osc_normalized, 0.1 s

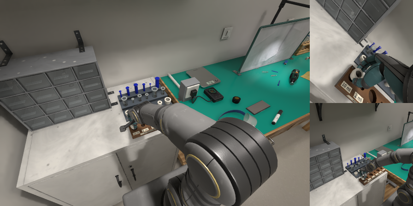R 414 55 54, 0 5 -100, 100 0 0, 26, tips 13 19 104, 20 58 105, 5 58 105. Base. Head -24 46. Camera 13 126 603, 63 -28 -72, -41 -91 0

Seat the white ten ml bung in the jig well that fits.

[0.000, 0.000, -0.019, 0.000, 0.000, 0.000, 0.72, 0.000, 0.000, 0.000, 0.000, 0.000, 0.000, 0.000, 0.000, 0.000, 0.000, 0.000, 0.000, 0.000, 0.000]
